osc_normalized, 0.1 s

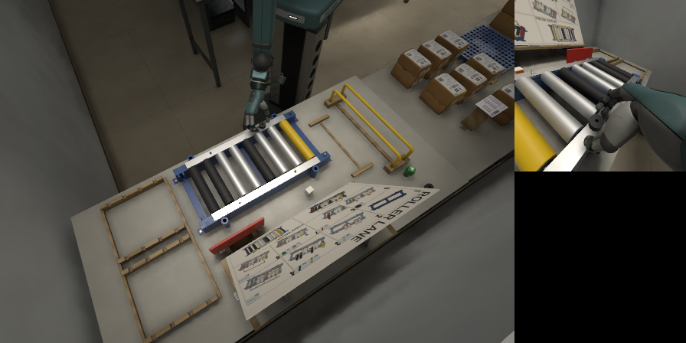R 553 230 82, 8 43 -90, 99 -14 2, 49, tips 13 12 123, 24 77 122, 8 75 120. Base. Camera 1040 591 902, -34 -28 -90, -59 81 -3

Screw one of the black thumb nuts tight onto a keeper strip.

[0.002, -0.002, 0.000, 0.000, 0.000, 0.000, -0.01, 0.012, -0.005, 0.001, 0.000, 0.000, 0.000, -0.005, -0.016, 0.007, 0.000, 0.000, 0.000]
